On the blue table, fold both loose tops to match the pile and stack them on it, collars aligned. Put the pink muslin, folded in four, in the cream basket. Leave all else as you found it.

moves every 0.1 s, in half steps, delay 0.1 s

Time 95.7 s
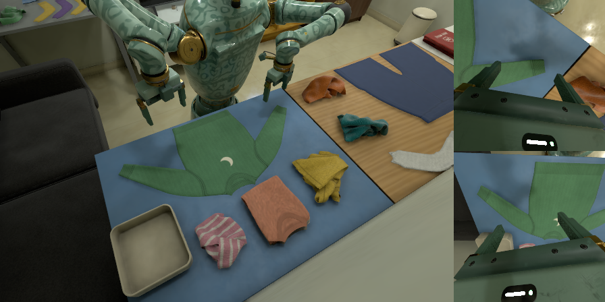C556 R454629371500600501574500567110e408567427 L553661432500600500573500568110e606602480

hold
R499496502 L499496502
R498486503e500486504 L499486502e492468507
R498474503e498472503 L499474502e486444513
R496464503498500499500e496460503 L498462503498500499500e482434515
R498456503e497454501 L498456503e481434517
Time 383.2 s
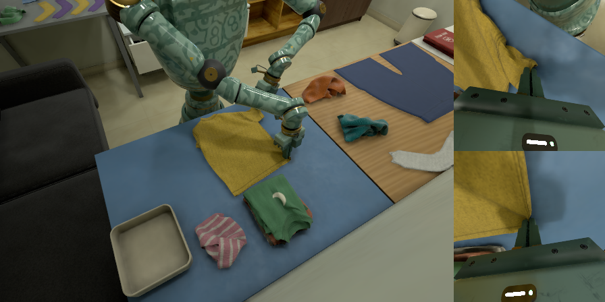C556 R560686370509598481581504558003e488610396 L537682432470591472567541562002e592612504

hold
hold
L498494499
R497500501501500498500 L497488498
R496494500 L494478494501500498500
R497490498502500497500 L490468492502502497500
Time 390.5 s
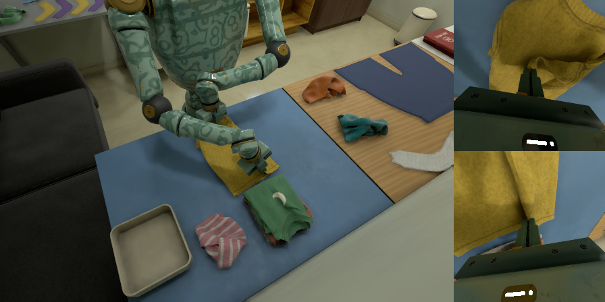C556 R535682352542591507570463561002e445628376 L491681392511598481574505567002e546619438

hold
hold
L498500499500498500504
R498498499500500500510 L498498499500498500507
R497498498498500499507 L498498499
R495496497498500499505 L497498498500500500509
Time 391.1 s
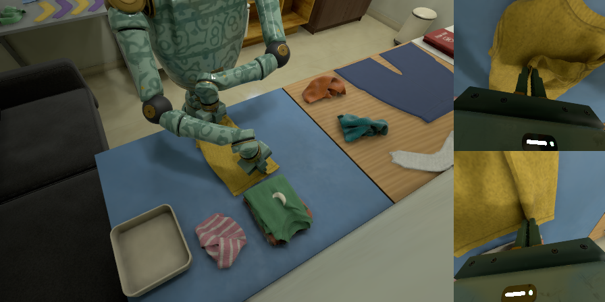C556 R535683353542591507570463561012e445628376 L490681392511598481574505567008e546619438

R495496497 L495496497
R495492497499502502504 L495494497499500502504
R493488496498502503500 L493490496
R491482495497500505503 L493484496500500500503
R488472493492498510500 L492474498501502498500
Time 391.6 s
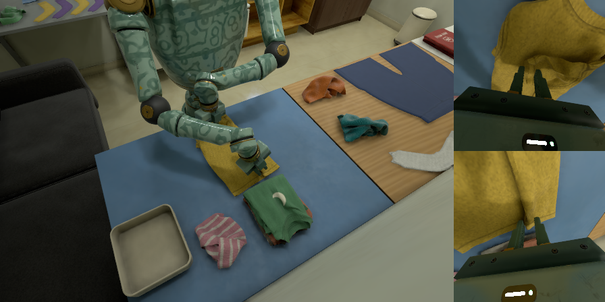C556 R534681352540591505571465561024e444628375 L489679391510598481574505567024e545618437

R488464493490498513500 L490466501503502499500
R487458490489498519500e511474476 L492462507506502501500
R483454489487498523503 L494460510509502500503
R483452489487498523500 L494462510509502500500
R483454489488498521500 L494466510509500500500
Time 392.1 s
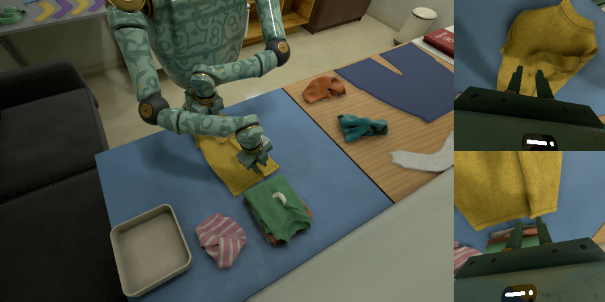C556 R530670349526596496574483565027e446622369 L487670392510598486575502566027e545613433

R489464491491498516500 L495474509506500501500
R494478494495500509500 L496484507
R497490498498500503500 L498492503
hold
hold
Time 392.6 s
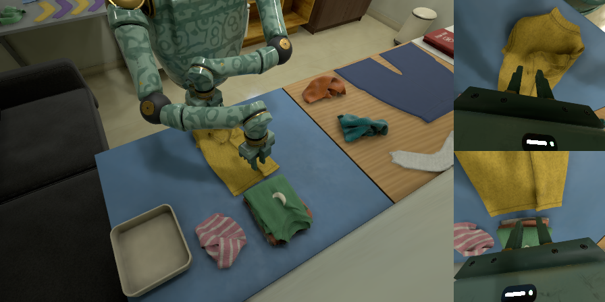C556 R528664347517598491575493566027e448619367 L486665393509599489575501566027e545611432

hold
B500497495
B500488481
L498500499501500498500 B499477465
B499472458
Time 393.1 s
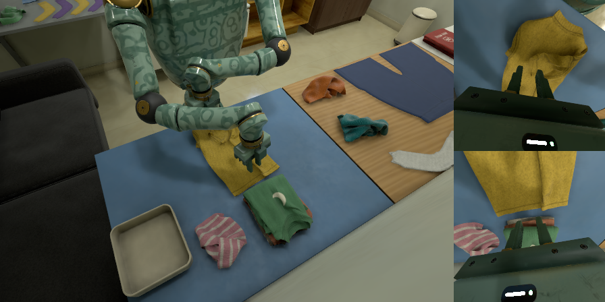C556 R518664342516598490578494562027e439619366 L479665390508599489578501562027e539611425

B499476464
R503498504 B500486479
hold
hold
hold
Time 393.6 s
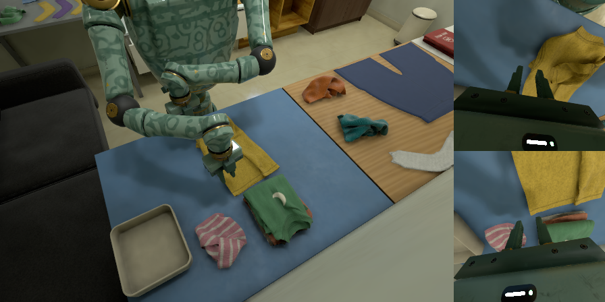C556 R503664335516598489582493557027e426619365 L467665386508599488582500557027e530611417

hold
hold
hold
hold
hold
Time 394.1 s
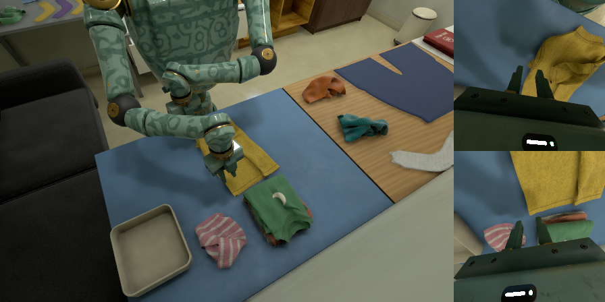C556 R503664335516598489582493557027e426619364 L467665386508599488582500557027e530611417

hold
R502506501 L499506497501502498500
R504514500 L499514493502506497497
R507528499 L501526487504512493500
R510538499500498500497 L502538480505516491497
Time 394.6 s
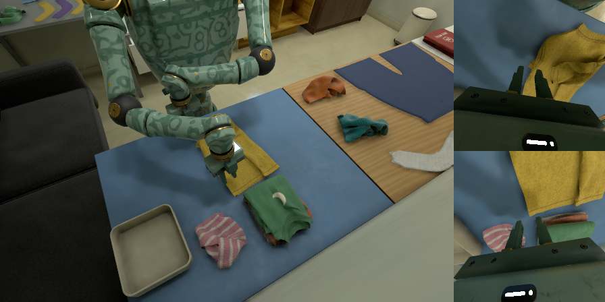C556 R504667335515598489582493557027e427619365 L467668384511599490585496553024e527612417

R510544499 L503544479507520488500
R510546499500498500500 L504544480505522487500
R509542500 L504540484503516490500
R506538501 L506538490503508495500
R503530499 L507530495501504498500
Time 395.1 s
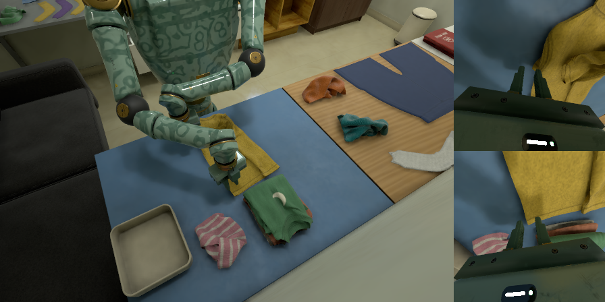C556 R506679334515598490581493558024e431622368 L468680379518598493591486539021e520615418

R502524501 L508522498
R502516501 L509514500
R502512501 L511510501
R502508501 L513504505
R501506503 L512502507
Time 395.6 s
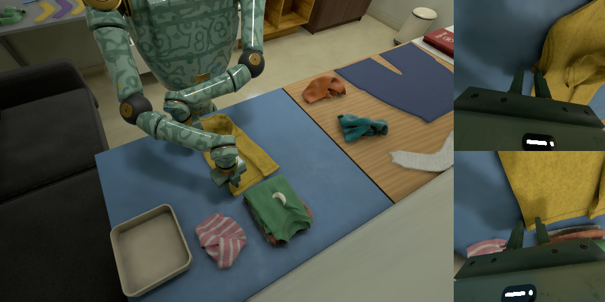C556 R507683334515598489581493558024e432623370 L471684379518598493591486539021e522616419

L510500506
L506500506
hold
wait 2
R500500500 L500500500
R500502500 L500502500
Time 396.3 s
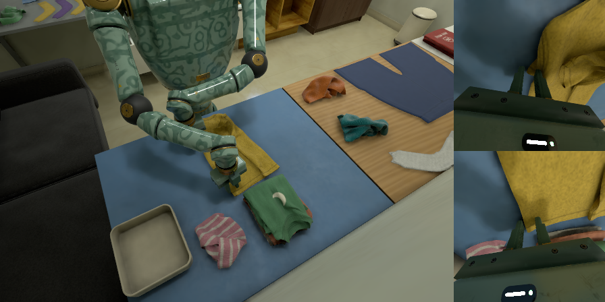C556 R507684334515598489581493558024e432623370 L473684380518598493591486539021e523617420

R502504501 L500504500
R502506501 L500504500
L502504501
R500504500 L502504501
R500504500 L500506500
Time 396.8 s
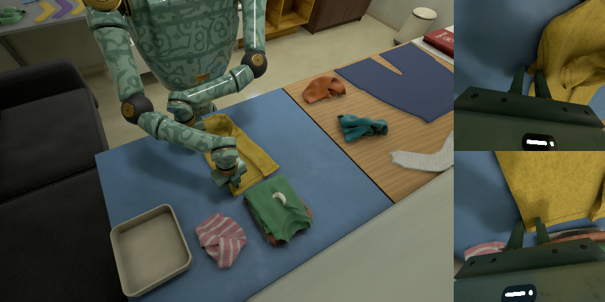C556 R507685334516598489581493558024e433623370 L473685380518598493591486539021e523617420

R500506500 L500506500
R500504500500500500493 L500504500500500500496
R500504500 L503506499
R501504498
R501504498 L503504499
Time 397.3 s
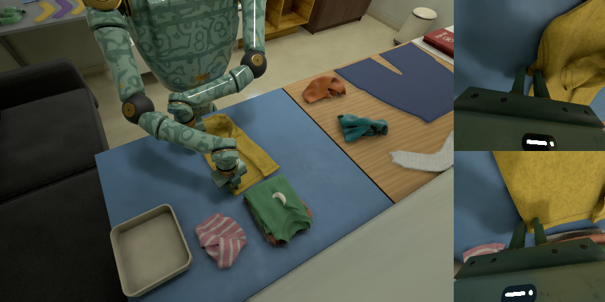C556 R507686334516598490581493558017e434623370 L473686380518598493591486539017e523618420

R500504500500500500496 L503504499498498499496
hold
R498506499 L502504501500500500500
hold
R498504499
hold
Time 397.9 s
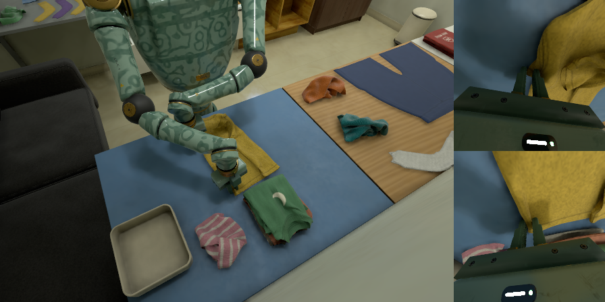C556 R507686334516598490581493558014e434623370 L473686380518598492591487539013e523618420

hold
L502506501
R498506499
hold
L502504501
hold
R498504499
hold
L503506499
hold
R498506499 L502504501
hold
hold
L502506501
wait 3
L502504501
hold
hold
L503506499
hold
hold
L502504501
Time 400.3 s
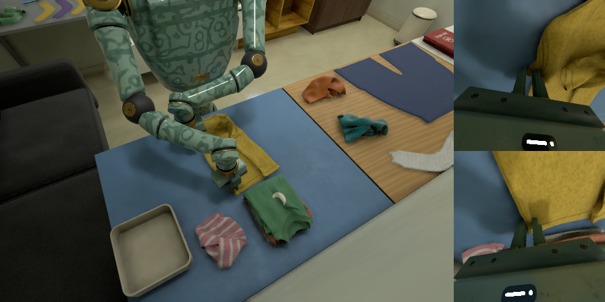C556 R507686334516598490581493558014e434623370 L473686380518598492591487539013e523618420

hold
hold
L503506499
hold
hold
L502504501
hold
L502506501
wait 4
L502504501
hold
R498504499
L503506499
R498506499
hold
L502504501
hold
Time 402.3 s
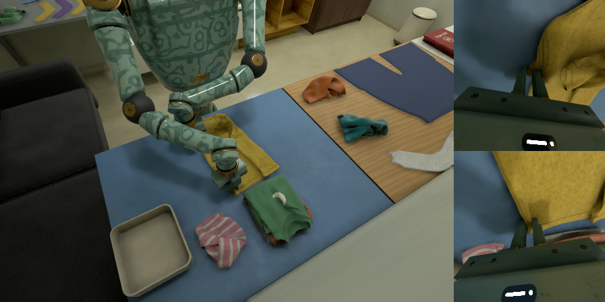C556 R507686334516598490581493558014e434623370 L473686380518598492591487539014e523618420

R498506499500500500495 L502506501501500498495
hold
R497506498
hold
R497506498499500502495 L503504499500500500495
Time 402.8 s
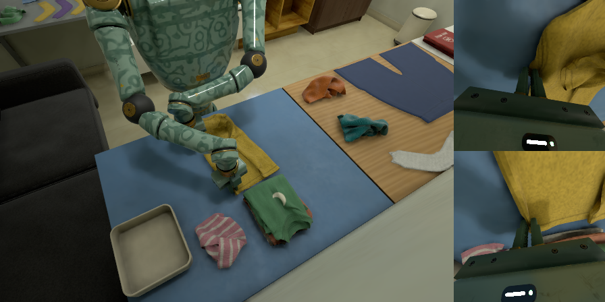C556 R508686334516598490581492558008e434623370 L473686380518598493591486539007e523618420

hold
hold
hold
L500506500
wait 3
L498500499499500502500
L497498501497500505500
L493492501495500509500
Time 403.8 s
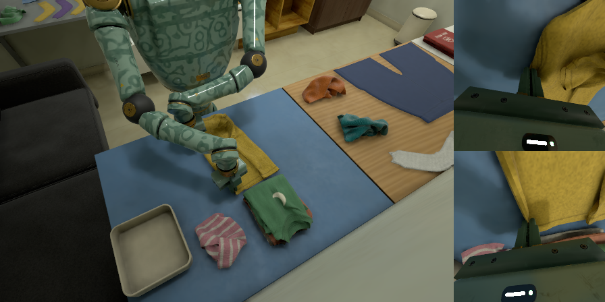C556 R508686334516598490581493558003e434623370 L473686380518598492591486538002e524618420

L487486499495500513500
L480482498494504515500
L475482500494508515500
L470484500496508516500
L466484499495508518500
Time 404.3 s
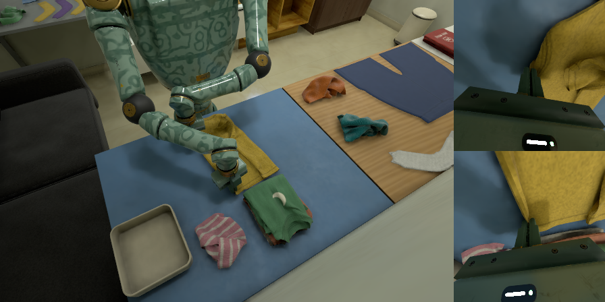C556 R508686334516598490581493558003e434623370 L468682380505599487593500536002e527618421

L468486500494508515500
L469488503495508513500
L471488502496508511500
L475490504497506510500
L482494504498504508500
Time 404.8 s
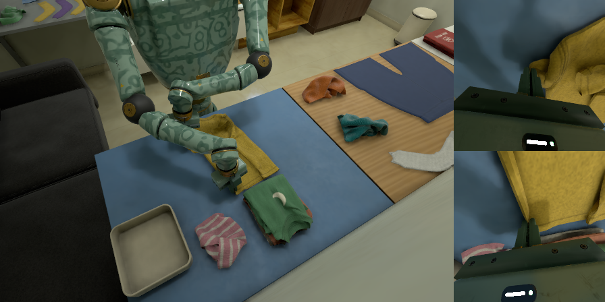C556 R508686334516598490581493558003e434623370 L460679380492598483595513529002e528619422

L490496501499502506500
hold
L500500500
hold
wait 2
R497502501 L500494500501500498500
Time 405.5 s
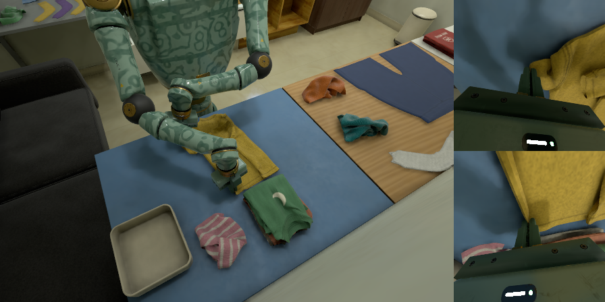C556 R508686334516598490581493558003e434623370 L458678381489598482595516527002e528620423

R497500501 L502488501502498497500
R497494501500500504500 L503478502502494492500
R499486502500502504500 L506468506503492490500
R504482505498502503500 L511464509504492489500
R506480506498502503500 L517464511505490487500
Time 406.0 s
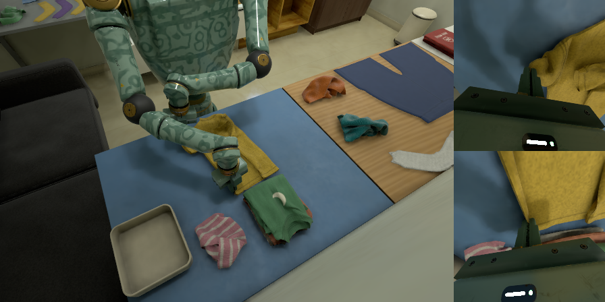C556 R508684335514598489582495558003e434622370 L460672381496599484594509532002e527616420

R506480506497500505500 L522464514504490489500
R508482507 L525466516504492493500
R512484507498500503500 L534470517503494495500
R512486507 L539474520503492495500
R512490507498500503500 L541482521502492497500
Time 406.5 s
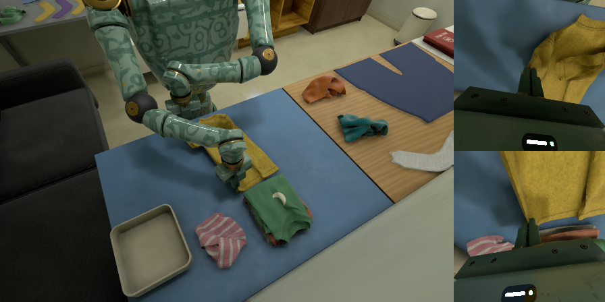C556 R510680336510599487582499558002e437621370 L467663386504599486592502540002e532610417

R511494509496502503500 L539492520501492498500
R513496510495502504500 L539498520499494502500
R512496511497500505500 L538500521499494506500
R513496510497500505500 L538504521498494508500
R515498510495502504500 L539506520496494507500
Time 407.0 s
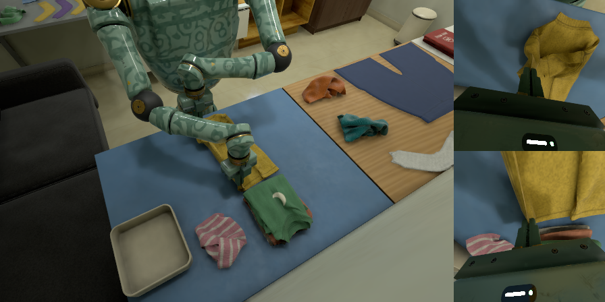C556 R513679338506599484582504557002e442620371 L478662391502599485589505545002e545610421

R515498510494502506500 L538506519496496507500
R514500512496502507500 L537508516495496509500
R513502510496502507500 L535514515494498510500
R513506510494500506500 L533520514493498512500
R515508510494500506500 L530524512492498514500
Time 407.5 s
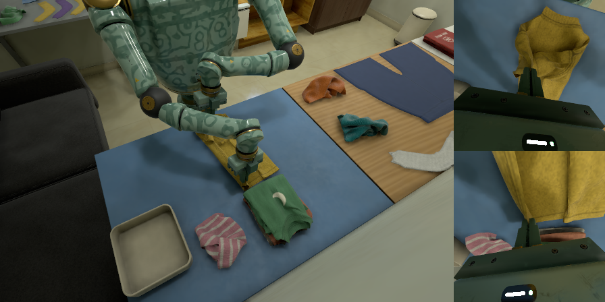C556 R517679341500598480583511555002e448618374 L488666395493598480587515547002e558615432

R515508510496502507500 L527526513492498514500
R513510510496502507500 L527528513492500514500
R513510510494502506500 L525530509492500514500
R511512509494502506500 L521528507492502514500
R510510508495500504500 L515526506491502511500
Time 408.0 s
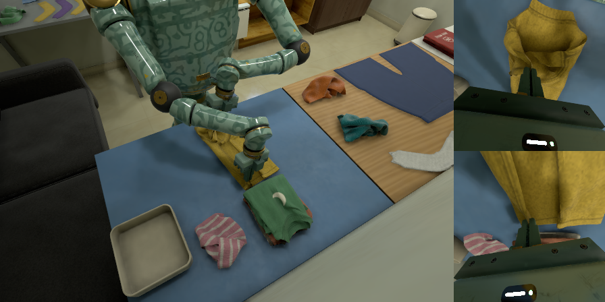C556 R521682343494597476583518553002e456616378 L495674398481595474584529546002e567621447

R507508504498500503500 L511518504
R505504503499500502500 L505512503498500503500
L502506501
R499500502 L499502502499500502500
hold
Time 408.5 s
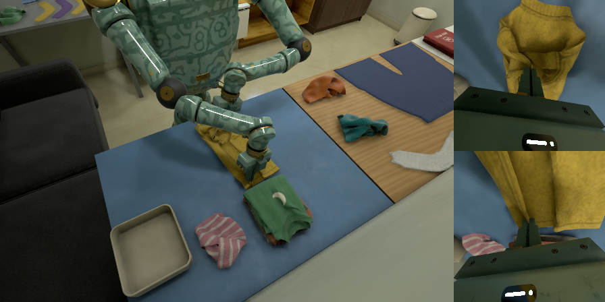C556 R522683344493596475582520553002e459615380 L496677399478593471583533544002e569622452

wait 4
L502498501
L504496500499502502500
L511496501498504503500
L515494502497506505500
L517494503497506505500
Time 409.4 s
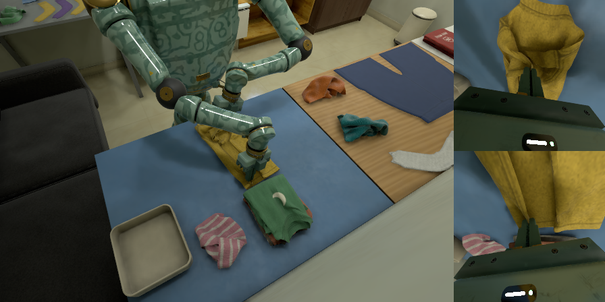C556 R522684344493596475582520553002e458615380 L498676399476593471584535542002e572621454

L520496502496508507500
L520496502498508508500
L520498502498508508500
L521500500496508507500
L521502500496510507500
